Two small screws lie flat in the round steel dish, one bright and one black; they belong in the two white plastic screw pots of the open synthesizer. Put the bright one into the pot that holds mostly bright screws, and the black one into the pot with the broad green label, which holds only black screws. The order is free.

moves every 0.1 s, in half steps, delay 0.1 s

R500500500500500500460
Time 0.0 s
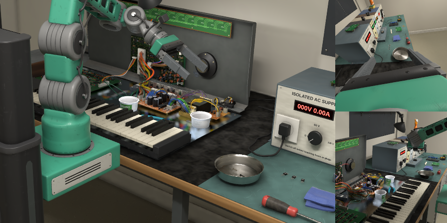C522 R528633669574550454450496414110e436562643

R505510493500500500460
R513524483500500500460
R524540468
R537558455
R548572447503500503460
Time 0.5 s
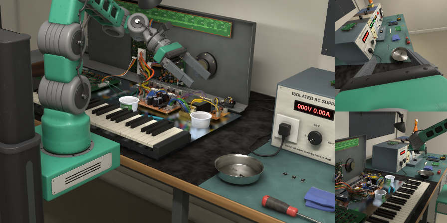C522 R531639664574550454449495414099e436562643

R554582439506500509460
R556588439514502519460
R553592441526504533460
R551596444532506542463
R550596446535506548500
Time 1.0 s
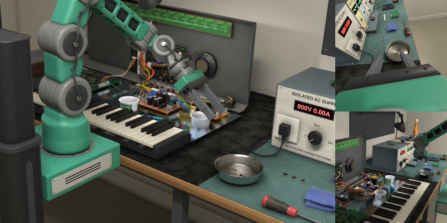C522 R546663648561568460447497415054e442563642

R545590453535506546500
R540584458531504540500
R532568468525504529500
R522550481516502519500
R512530491508500510500
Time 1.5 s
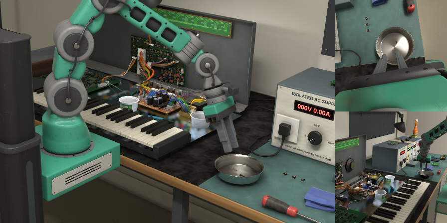C522 R556685637531592478443500418030e460567639

hold
R500500500
hold
hold
R502504498
R501512494
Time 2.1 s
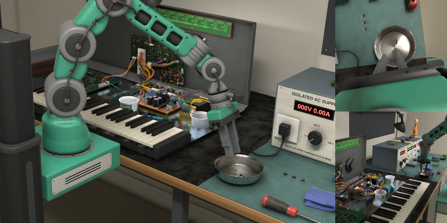C522 R557687636528594480443500418030e464569638

R504524491
R506532489
R508534490
R508530492
R507524494
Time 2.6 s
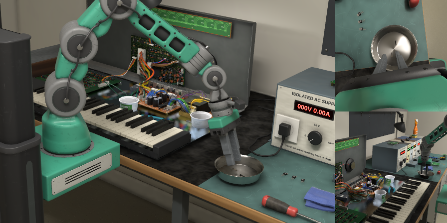C522 R558694634528594480443500418030e468572638

R505518495
R502510498
R500504500
R500502500502500500470
hold
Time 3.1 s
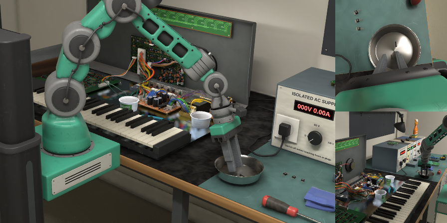C522 R559698633528594480443500418030e471573638

R500502500500500500500
hold
hold
hold
hold
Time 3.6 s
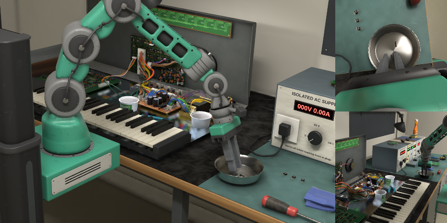C522 R559698633528594481443500418015e471573638

hold
hold
R500494500
R498482502
R495460503
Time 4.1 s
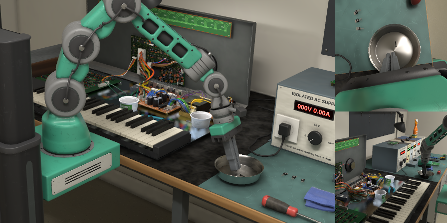C522 R559697633528594481443500418004e470573638

R489440506
R491446506
R497474503
hold
R502500500
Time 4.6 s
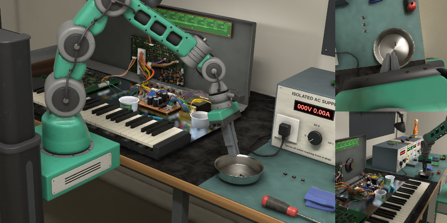C522 R558687634529594481443500418004e464569637

hold
R499490504
R497474513500496498500
R491460535502490498500
R486454558504484499500
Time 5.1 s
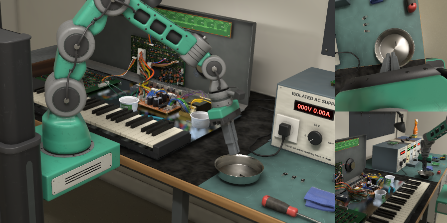C522 R558685635529594481444500417004e462568637

R481458582506478499500
R477466601508472498500
R473476610510468498500
R472486617510466498500
R472492617510464500500
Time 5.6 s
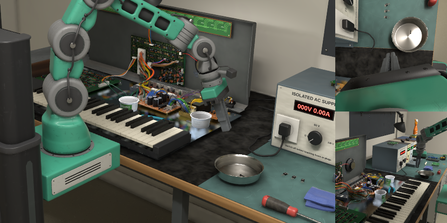C522 R552674658534594493464506407004e452564638

R470500615511464502500
R470502615513464501500
R468506616513464503500
R468510616511466504500
R470514615509468504500
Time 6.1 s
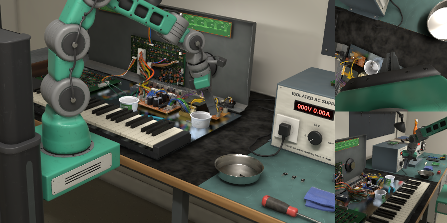C522 R544673689533594513496515401004e450564641

R471520609509470504500
R474526596507474505500
R482528569505484503500
R493530542504492501500
R498522519
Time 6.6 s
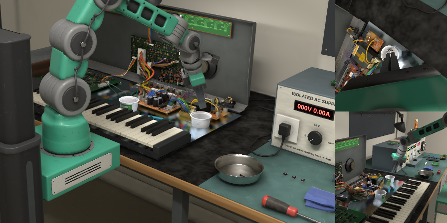C522 R537679715525594525518520404004e456568649

R501510506
hold
hold
R498516500
R496530501
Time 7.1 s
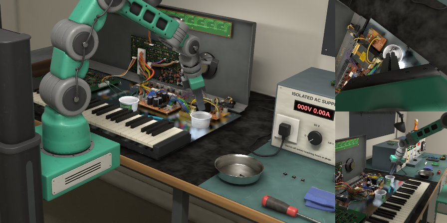C522 R537682718525593527520522404004e458569651

R499544504
R503548505
R505540505
R503528503500500500510
R502514502500500500509
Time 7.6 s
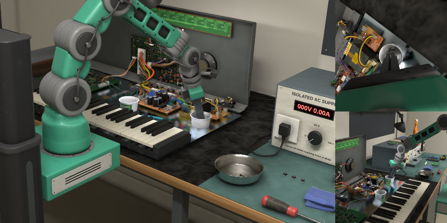C522 R537692719525593526520522404004e462573654

hold
hold
hold
hold
hold
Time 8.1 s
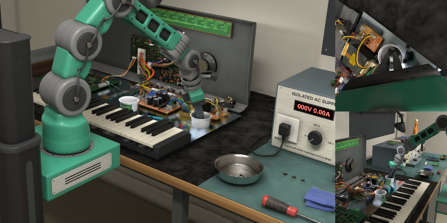C522 R537694719525593526520522404013e463574655

hold
hold
hold
hold
hold
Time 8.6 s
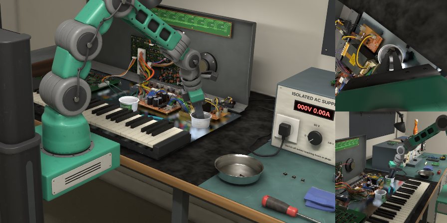C522 R537694719525593526520522404013e463574655

R498480498
R494458493500500500517
R496436474500504500500
R502426452498508498500
R516436423495516497500
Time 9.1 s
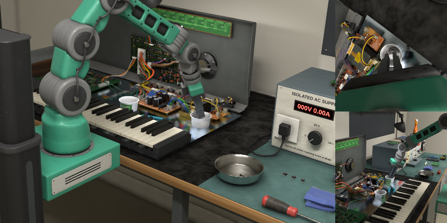C522 R536686717525593526519522404013e459570651

R529458397493524497500
R536476382493528497500
R536484375491532498500
R536490375489534498500
R536496375489534498500
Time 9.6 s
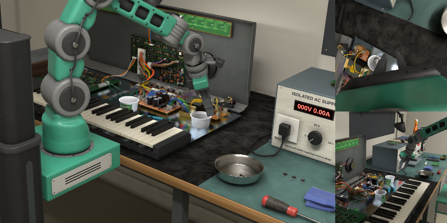C522 R544675690533593516498517401030e451565641

R534498376487534499500
R532502374487536499500
R532506376488534501500
R532510374488534503500
R530516377490532502500
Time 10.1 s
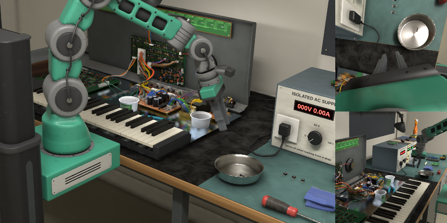C522 R552674660535594498470509405030e451565637

R530526383490530502500
R529542397492526502500
R525556419495520503500
R516554450496510501500
R509542476
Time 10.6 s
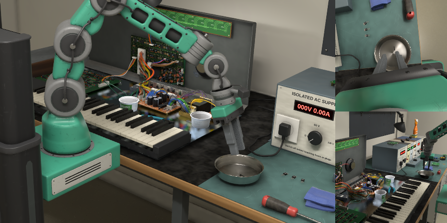C522 R560683628529594482445501417030e463569635

R505524493
hold
hold
hold
R502508498
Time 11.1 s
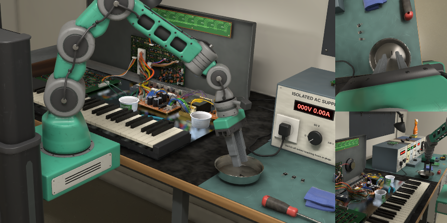C522 R561689625529594481444500417030e467571634

R503516497
R507524496498502500500
R507528494
R507528494
R507524494
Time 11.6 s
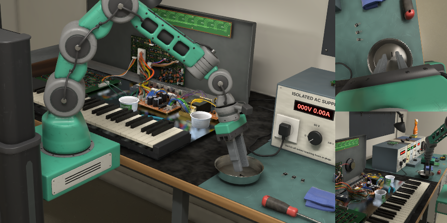C522 R563694624529594480443500418030e470573635

R507516496
R503512497
hold
hold
R500502500500500500470
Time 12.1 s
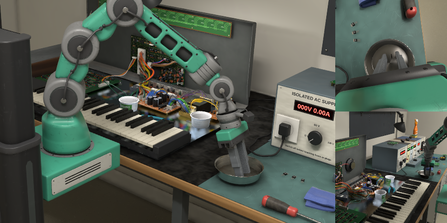C522 R564698623529593480443500418030e473575634

hold
hold
hold
hold
hold
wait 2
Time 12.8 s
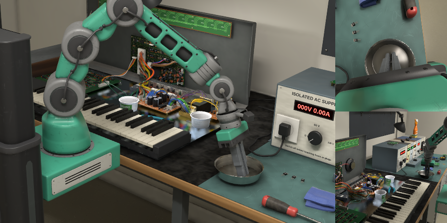C522 R564698623529593480443500418006e473575635

R500500500
R498490500
R497474503
R493450506
R491438506
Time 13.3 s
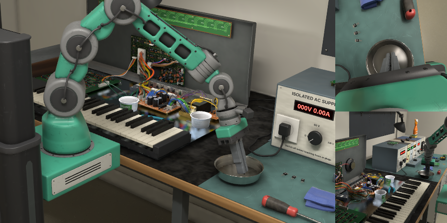C522 R563694623529593480443500418005e471574634

R495456505
R498486502
R500500500
hold
R498496500
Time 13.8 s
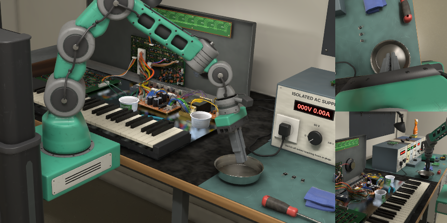C522 R562687624529594480443500418005e466571634

R492488512500496500500
R481478527502494500500
R464470551502490500500
R450468570502486500500
R438468583502482500500
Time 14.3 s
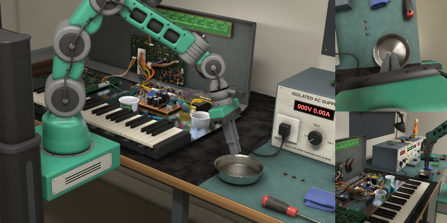C522 R557682632531593482448501415005e460568635

R430474591504480499500
R426478594504478501500
R424480594504478501500
R424482592506478501500
R422484593506476501500
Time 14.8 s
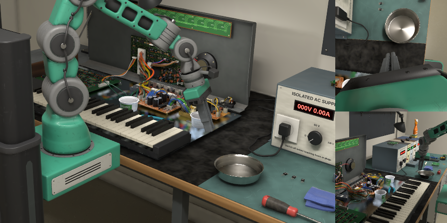C522 R538675657535593491465504406005e442563635

R420486593506474501500
R418488592506474501500
R413490591507472503500
R413490589505474503500
R412494585505474503500e485496477
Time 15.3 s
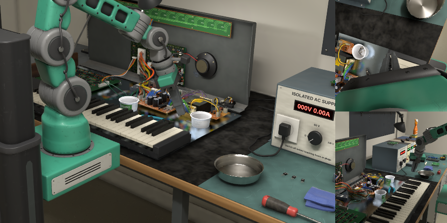C522 R515671681536593504489509401005e429562629

R410498585505474503500e491496479
R410502585507474505500e499498486
R412506587505474505500e505500497
R418510592505474505500e515500513
R423516597505474505500e519498533
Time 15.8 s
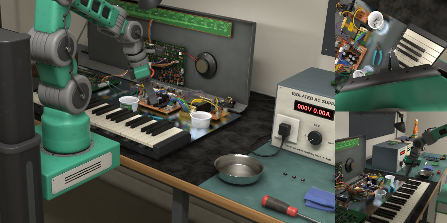C522 R492671704532593516512512401005e428561625

R433518605505474505500e523500550
R442520609505476505500e523502567
R449520613505478505500e523508575
R455522614505478503500e520512582
R462524607503480503500e515516579
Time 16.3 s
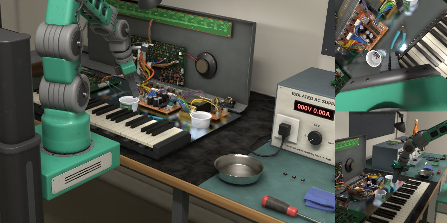C522 R476676732524594525532516407005e433562639

R468522595503484503500e514518573
R478522570503488503500e510516555
R487520546504492501500e506512536
R497512523e504508518
Re501502506
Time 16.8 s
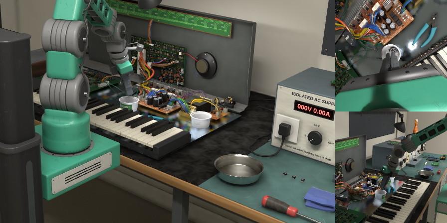C522 R469682751520594529542518411005e436566656

hold
hold
R498510502
R497520505
R497532507
R499538506
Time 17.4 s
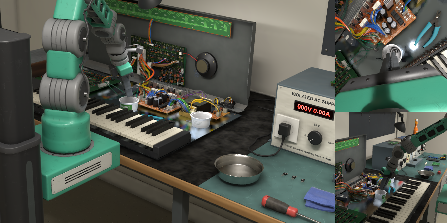C522 R469684752520594529542519411005e437567658

R501538506
R501534506
R503526503
R502518502500500500510
R500508502500500500508
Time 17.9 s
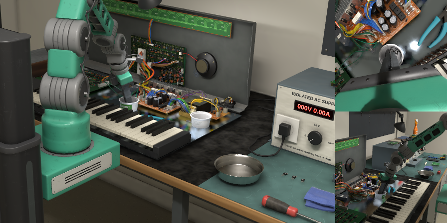C522 R469693753520594529542518411005e438570664

hold
hold
hold
hold
hold
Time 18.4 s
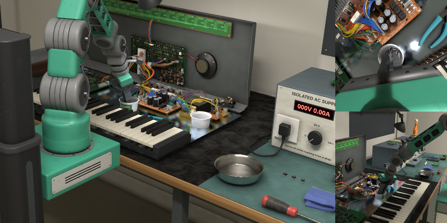C522 R469694754520594529542518411013e438571665

hold
R499482496
R496462493500500500540
R494438491500500500540
R493424487500500500540
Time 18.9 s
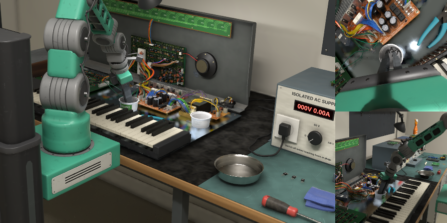C522 R469690753520594529542519411013e438569662

R494416483500500500540
R495422479498500500540
R496438482498500500540
R497458486498500500533
R499478494
